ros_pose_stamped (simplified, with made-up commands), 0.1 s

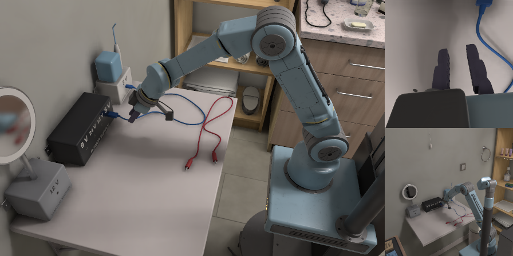R 660 68 86, 52 17 -84, 30 -95 -1, 22. Camera 316 729 770, 15 -69 -71, -97 -24 2
pose: {position: {x: 0.6596, y: 0.0678, z: 0.0860}, orientation: {x: -0.947, y: -0.145, z: -0.282, w: 0.047}}
gripper: {position: 0.0220}

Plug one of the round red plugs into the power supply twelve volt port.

pose: {position: {x: 0.6062, y: 0.0871, z: 0.0815}, orientation: {x: -0.921, y: -0.279, z: -0.258, w: 0.083}}
